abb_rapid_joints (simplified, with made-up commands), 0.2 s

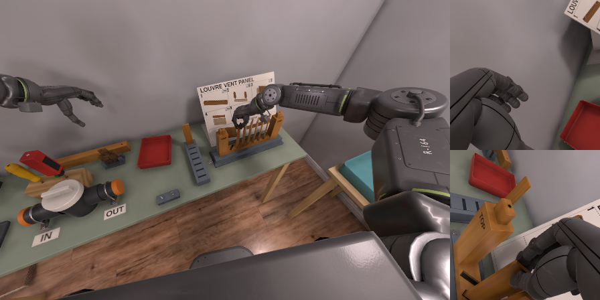R joints 93 46 -108 86 113 -37 -31, 587 -157 984, 3 5 -100, 53 85 6, 1, tips 13 32 104, 19 46 106, 7 46 105, -9 35 47, -18 35 43. L joints 63 68 -43 101 83 -65 2, 563 327 1141, 16 -8 -98, -89 42 -18, 66, tips 12 0 104, 18 -78 106, 3 -79 105, -11 -79 102, -23 -80 90. Torso joints 770. Base. Head -10 52. Camera 128 -12 1433, 61 -11 -79, -18 -98 0
T_ROB_R: MoveAbsJ [92.7,46.0,-107.6,86.1,113.5,-37.2,-30.8], v10, fine, tool0;
T_ROB_R: g_MoveTo 0.9;
T_ROB_R: Set_thumb [12.8,32.1,104.3];
T_ROB_R: Set_index [19.0,45.7,105.6];
T_ROB_R: Set_middle [6.6,45.5,104.9];
T_ROB_R: Set_ring [-8.7,35.1,47.1];
T_ROB_R: Set_little [-18.2,34.7,42.7];
T_ROB_L: MoveAbsJ [63.2,68.5,-43.4,100.5,82.6,-65.4,1.8], v10, fine, tool0;
T_ROB_L: g_MoveTo 65.9;
T_ROB_L: Set_thumb [12.4,0.0,104.3];
T_ROB_L: Set_index [17.9,-78.3,105.6];
T_ROB_L: Set_middle [3.1,-78.8,105.3];
T_ROB_L: Set_ring [-10.5,-79.3,102.4];
T_ROB_L: Set_little [-23.5,-79.6,90.0];
Set_torso [769.9];
Set_base [0.0,0.0,0.0];
Set_head [-10.1,51.9];

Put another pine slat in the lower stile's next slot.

T_ROB_R: MoveAbsJ [92.7,45.9,-107.7,86.0,113.4,-37.1,-30.7], v10, fine, tool0;
T_ROB_R: g_MoveTo 2.8;
T_ROB_R: Set_thumb [12.8,31.1,104.3];
T_ROB_R: Set_index [20.0,47.6,105.6];
T_ROB_R: Set_middle [5.6,47.5,104.9];
T_ROB_R: Set_ring [-8.4,34.8,47.3];
T_ROB_R: Set_little [-17.8,34.8,42.6];
T_ROB_L: g_MoveTo 65.8;
T_ROB_L: Set_thumb [12.5,0.8,104.9];
T_ROB_L: Set_middle [3.6,-79.3,105.4];
T_ROB_L: Set_ring [-10.1,-79.0,102.4];
T_ROB_L: Set_little [-23.5,-79.8,89.9];
